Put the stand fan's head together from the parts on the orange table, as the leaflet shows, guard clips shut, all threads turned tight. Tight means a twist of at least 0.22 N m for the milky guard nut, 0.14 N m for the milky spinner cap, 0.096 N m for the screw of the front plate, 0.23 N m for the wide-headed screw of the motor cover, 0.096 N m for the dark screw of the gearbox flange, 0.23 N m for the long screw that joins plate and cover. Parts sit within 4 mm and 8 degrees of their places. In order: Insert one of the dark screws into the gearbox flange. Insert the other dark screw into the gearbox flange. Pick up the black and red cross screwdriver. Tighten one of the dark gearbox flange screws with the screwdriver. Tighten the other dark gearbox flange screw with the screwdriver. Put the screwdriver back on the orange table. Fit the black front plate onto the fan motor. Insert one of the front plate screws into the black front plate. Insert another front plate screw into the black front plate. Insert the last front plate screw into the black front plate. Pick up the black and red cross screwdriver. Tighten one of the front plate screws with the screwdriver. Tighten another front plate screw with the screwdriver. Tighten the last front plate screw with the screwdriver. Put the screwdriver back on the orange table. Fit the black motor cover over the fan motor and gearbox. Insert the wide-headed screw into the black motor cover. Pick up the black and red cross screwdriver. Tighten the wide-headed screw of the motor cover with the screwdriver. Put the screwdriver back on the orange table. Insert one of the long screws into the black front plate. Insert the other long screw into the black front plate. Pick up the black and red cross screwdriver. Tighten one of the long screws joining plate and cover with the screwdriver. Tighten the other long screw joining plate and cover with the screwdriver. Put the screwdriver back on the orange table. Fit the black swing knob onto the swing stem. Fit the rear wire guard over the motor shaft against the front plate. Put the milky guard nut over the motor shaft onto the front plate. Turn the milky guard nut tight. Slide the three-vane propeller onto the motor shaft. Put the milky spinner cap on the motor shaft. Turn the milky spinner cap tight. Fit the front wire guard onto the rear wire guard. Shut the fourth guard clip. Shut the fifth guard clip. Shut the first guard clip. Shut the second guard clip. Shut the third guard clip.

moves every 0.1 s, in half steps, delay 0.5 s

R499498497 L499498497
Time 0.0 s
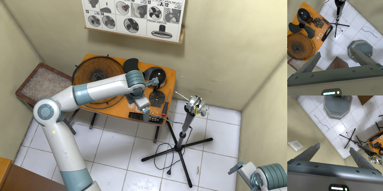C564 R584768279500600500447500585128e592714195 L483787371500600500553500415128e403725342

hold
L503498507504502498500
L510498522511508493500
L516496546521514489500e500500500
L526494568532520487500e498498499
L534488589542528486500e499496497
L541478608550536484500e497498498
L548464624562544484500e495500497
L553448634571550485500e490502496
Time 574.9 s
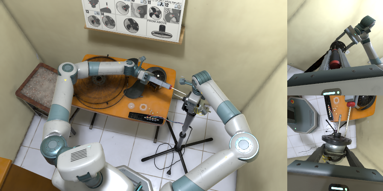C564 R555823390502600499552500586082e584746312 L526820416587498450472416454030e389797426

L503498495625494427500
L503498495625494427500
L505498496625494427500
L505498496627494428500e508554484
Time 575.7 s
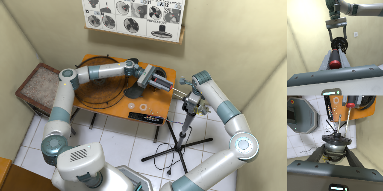C564 R555823390502600499552500585082e584746311 L526820416587497450453530417030e387812423

L505498496625494427500
L505498496627494426500
L505498496627494426500
L505498496627494426500e523552474
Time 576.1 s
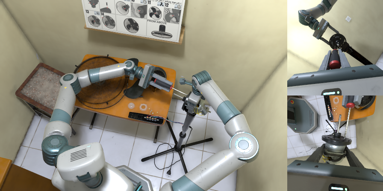C564 R555823390502600499552500585082e584746311 L526820416586498450474584452030e388820420

L505496496627494426500
L505496496625494427500
L505496496625496427500
L505496496625496427500
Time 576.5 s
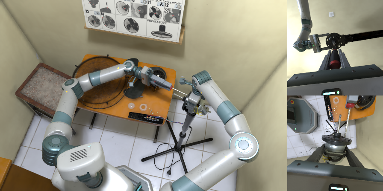C564 R555823390502600499552500585082e584746311 L526820416587498450512598517030e389828416

L505496496627496426500
L505496496627496426500
L505496496627496426500
L503496495627494426500
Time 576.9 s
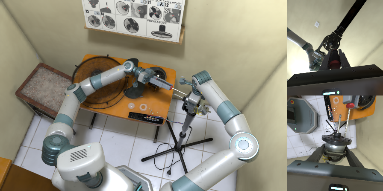C564 R555823390502600499552500585082e584746311 L526820416587498450543554572030e392835413

L503498495620494429500
L503498495589496447500
hold
hold
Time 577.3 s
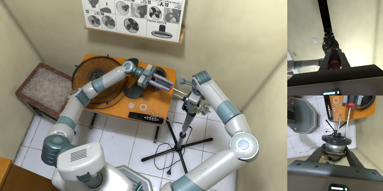C564 R555823390502600499552500585082e584746311 L526820416587498450549479585030e396842408

hold
hold
hold
L498496499
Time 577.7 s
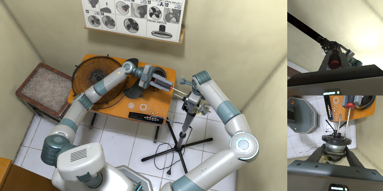C564 R555823390502600499552500585082e584746311 L526820416587498450530422555030e399846405

L492496502493500503500
L491496504462500519500
L491498504425502541500e479478518
L494498501397502556500
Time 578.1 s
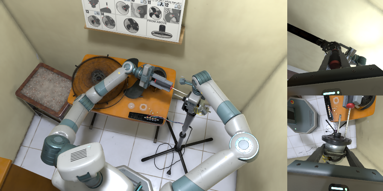C564 R555823390502600499552500585082e584746311 L526820416587498450527418551030e400847404

L497498501383504566500
L498498499379504569500
L498498499377504569500
L498498499376504571500
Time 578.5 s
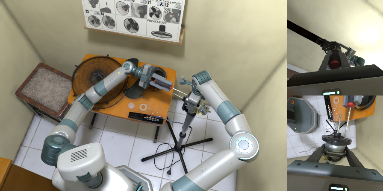C564 R555823390502600499552500586082e584746312 L526820416587497450533430563030e398846405

L497498498376504571500
L497498498376504571500
L498500499376504571500
L499498497376504571500
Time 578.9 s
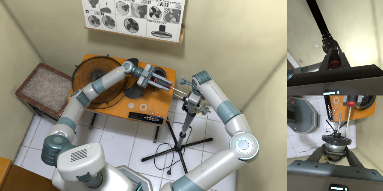C564 R555823390502600499552500586082e584746312 L525820417587497451549496587030e394840409

L498498499376504571500e489450526
L499498497376504571500
L498498499376504571500
L498498499376504571500
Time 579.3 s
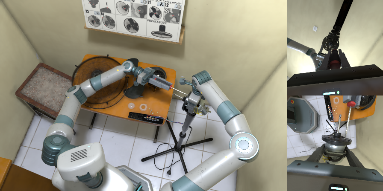C564 R555823390502600499552500586082e584746312 L525820416587497450538567563030e390834413

L497498498376504571500
L497498498376504571500
L499496497376504571500
L498498499376504571500e501440522
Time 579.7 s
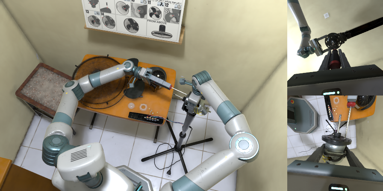C564 R555823390502600499552500586082e584746312 L525820416587497450505600503030e388826417

L498498499376504571500
L498498499376504571500
L498498499376504571500
L498498499376504571500
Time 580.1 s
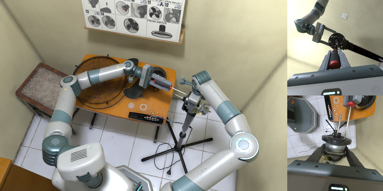C564 R555823390502600499552500586082e584746312 L525820416587497450468574441030e387818420

L498498499376504571500
L498498499376504571500
L498496499382504568500
L498496499413504549500
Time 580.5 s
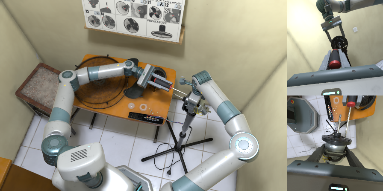C564 R555823390502600499552500586082e584746311 L525820416587497450451505413030e386809423

hold
hold
hold
hold
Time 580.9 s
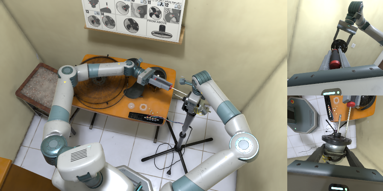C564 R555823390502600499552500586082e584746311 L525820416587497451461434436030e387801425

hold
L499500497499498502500
L500500496
hold
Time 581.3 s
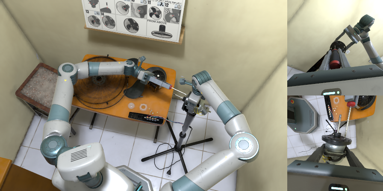C564 R555823390502600499552500586082e584746311 L525820417587497450470417452030e388798426

hold
hold
L498498499503500499500
hold
hold
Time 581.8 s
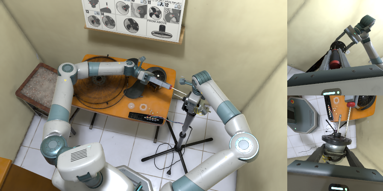C564 R555823390502600499552500586082e584746311 L525820416587497451471417453030e388798426

hold
L497496498
hold
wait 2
L500498496
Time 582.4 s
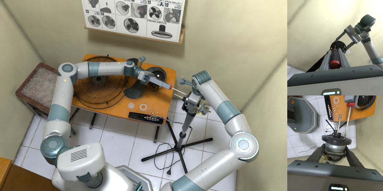C564 R555823390502600499552500586082e584746312 L525820416587498451471417452030e388798426

L501498494
L507498493
L510496492507500497500
L510496492537500478500
L507498493576498458500
L505498492604498442500
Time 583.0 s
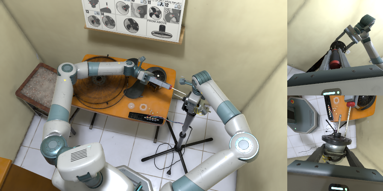C564 R555823390502600499552500586082e584746312 L525820416587498451471417452030e388798426

L504498493620498433500
L504498493623498431500
L504500493624498429500
L504500493625496427500
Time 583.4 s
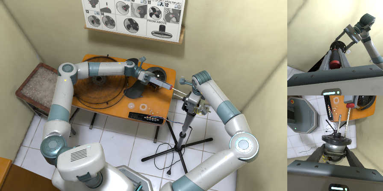C564 R555823390502600499552500585082e584746311 L526820416587498451467424444030e388800426

L504498493627496428500
L506498494627496428500
L506498494627496428500
L506498494627496428500
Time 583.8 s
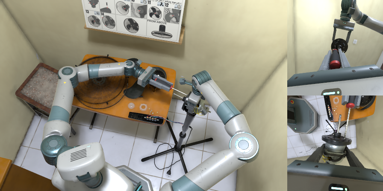C564 R555823390502600499552500585082e584746311 L526820416587498450451485414030e387808424

L506498494625496427500e515554479
L506498494625496427500
L506498494625496427500
L506498494627496428500
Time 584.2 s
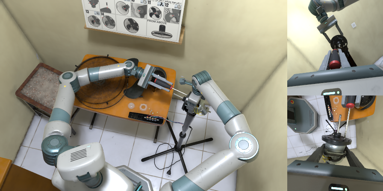C564 R555823390502600499552500585082e584746311 L526820416587498450461559429030e387816421

L506498494627496428500
L506498494627496428500
L506498494625496427500
L506498494625498427500
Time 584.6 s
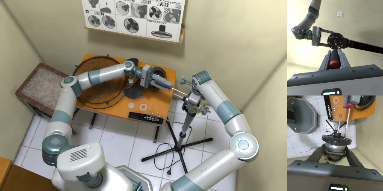C564 R555823390502600499552500585082e584746311 L526820416587498450494599486030e388824418

L506496494625498427500
L506496494627496428500
L504496493625496427500
L504496493625496427500
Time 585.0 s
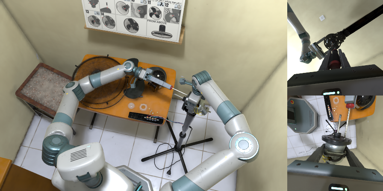C564 R555823390502600499552500585082e584746311 L526820416587499451530581550030e390832414

L504498493625498427500e533538473
L504498493625498427500
L504496493621498431500
L504496493588498449500
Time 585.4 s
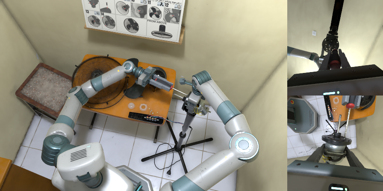C564 R555823390502600499552500585082e584746311 L526820416587499451549516586030e394839410

L504496493552498469500
L504498493523500486500
hold
hold
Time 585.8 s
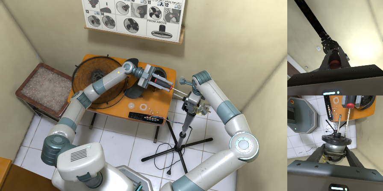C564 R555823390502600499552500585082e584746311 L526820416587498451539442572030e398845406

hold
L497496498
L492498502493500503500
L490498501463502522500
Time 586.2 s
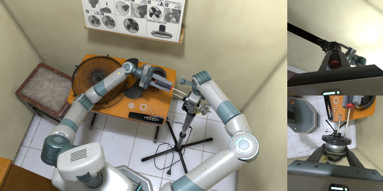C564 R555823390502600499552500585082e584746311 L526820416587498451527418550030e399847405

L492498502425502541500
L494498501396504558500
L497498501383504566500
L497498501379504569500
L498498499377502569500
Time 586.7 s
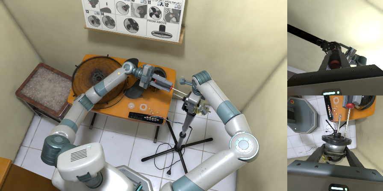C564 R555823390502600499552500585082e584746312 L526820416587498451527419551030e399846405

L498498499376502571500
L498498499376502571500
L498498499376504571500e480452528
L498498499376504571500
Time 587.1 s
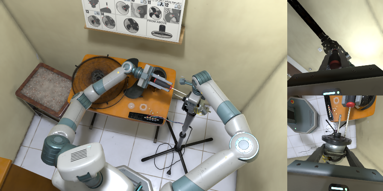C564 R555823390502600499552500586082e584746311 L525820416587498450546467582030e395842408

L497498498374504570500
L498500499376502571500
L498498499376502571500
L498498499376502571500
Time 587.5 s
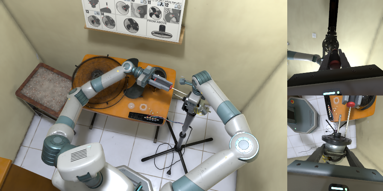C564 R555823390502600499552500586082e584746311 L525820416587498451545542578030e391836412

L498498496376504571500
L497498498376504571500
L498498499376504571500
L498498499376502571500
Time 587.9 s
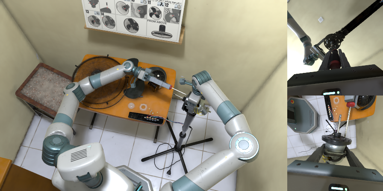C564 R555823390502600499552500586082e584746311 L525820416587498450519594529030e388828416

L498498499376502571500e499444521
L498498499376502571500
L499498497376504571500
L499498497376504571500
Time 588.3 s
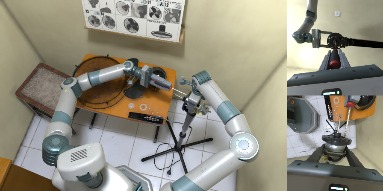C564 R555823390502600499552500586082e584746311 L525820416587498450481591463030e387820420

L498496499376504571500
L498496499376504571500
L498496499376502571500
L498498499383502566500
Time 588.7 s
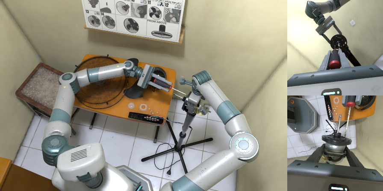C564 R555823390502600499552500586082e584746311 L525820416587498451454535418030e386812423

L498498499414502548500
L498498499450502528500
hold
hold
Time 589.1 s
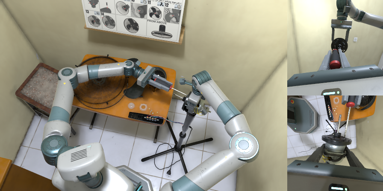C564 R555823390502600499552500586082e584746311 L525820416587498450454458421030e387803425

hold
hold
hold
L501498498
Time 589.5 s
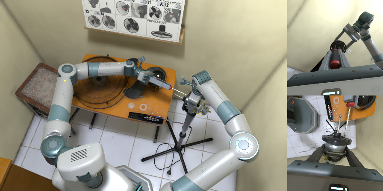C564 R555823390502600499552500586082e584746311 L525820416587498450469419450030e388799426

hold
hold
L498498499
hold
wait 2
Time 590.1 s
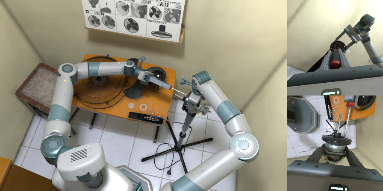C564 R555823390502600499552500586082e584746311 L525820416587498450470418452030e388799426

L498498499
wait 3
L502498497
L506498494
L510498492505498496500
L509498494537498478500
L506500494573496458500
L505498496604496442500
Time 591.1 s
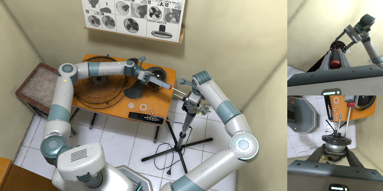C564 R555823390502600499552500586082e584746311 L525820416587498450470418451030e388799426

L505500496620496433500e500548488
L505498496625496432500
L505500496626496430500
L505500496627494428500
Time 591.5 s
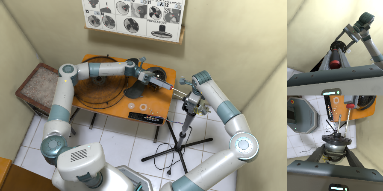C564 R555823390502600499552500585082e584746311 L526820416587497450463429440030e388801425

L505500496627494428500
L505500496627494428500
L505498496627494428500
L505498496627494428500
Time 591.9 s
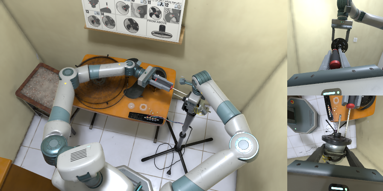C564 R555823390502600499552500585082e584746311 L526820416587498450450495414030e388808424

L505498496627494428500
L507498497627496428500
L507498497627496428500
L505498496628496427500
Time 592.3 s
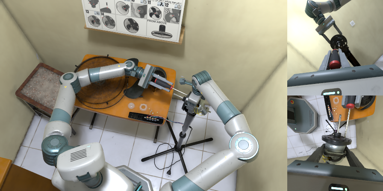C564 R555823390502600499552500585082e584746311 L526820416587498450464567435030e388817421

L505498496628494427500
L505498496628494427500e520550475
L505498496627494428500
L505498496627496428500
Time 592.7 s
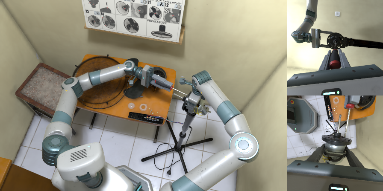C564 R555823390502600499552500585082e584746311 L526820416586498450499600495030e389825418

L505498496625496427500
L505498496625496427500
L505498496625496427500
L505498496627496428500
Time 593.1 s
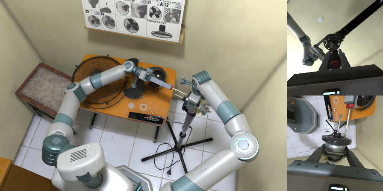C564 R555823390502600499552500585082e584746311 L526820416587498450535574558030e391833414

L505498496627494428500
L505498496628494427500
L505498496621496431500
L505498496588496449500
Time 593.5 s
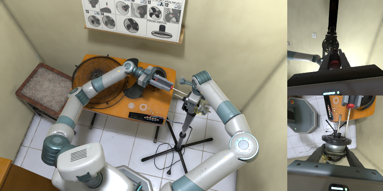C564 R555823390502600499552500585082e584746311 L527820416587498450550505586030e395840410

L505498496551498471500
L505498496523498486500
hold
hold
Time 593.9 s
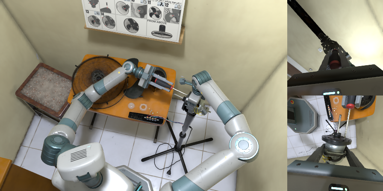C564 R555823390502600499552500585082e584746311 L527820416587498450536433565030e399846405

hold
L497498501
L491498504495498504500
L491498504463500522500e483484513
